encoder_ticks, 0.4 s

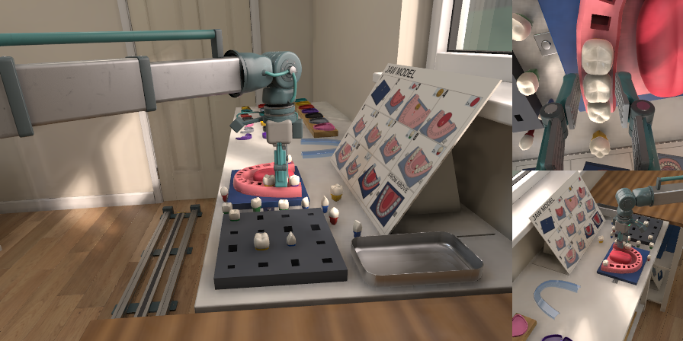R joints 57 89 142 141 0 -89 43, 455 -622 57, 0 0 -100, 99 -16 0, 32. Torso joints 610. Base. Camera -227 -573 338, 93 1 -36, -1 -100 -6
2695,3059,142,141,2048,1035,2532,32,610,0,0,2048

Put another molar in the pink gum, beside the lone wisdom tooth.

2696,3072,142,141,2048,1023,2526,31,610,0,0,2048
